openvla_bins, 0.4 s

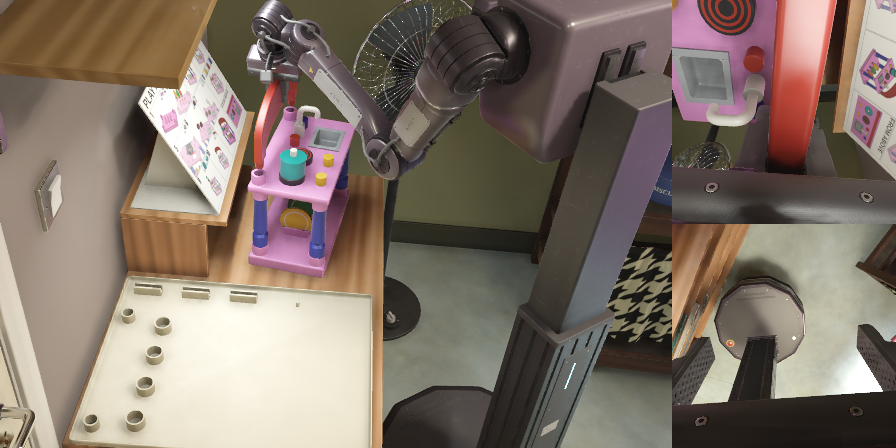R 350 -404 1762, -7 77 63, 85 -29 44, 110. L -127 -283 1713, -1 55 83, -98 -18 12, 18. Base. Camera 1995, 7 -77 -63

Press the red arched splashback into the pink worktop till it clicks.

128 128 128 128 128 128 255 127 138 136 128 128 128 18 128 128 128
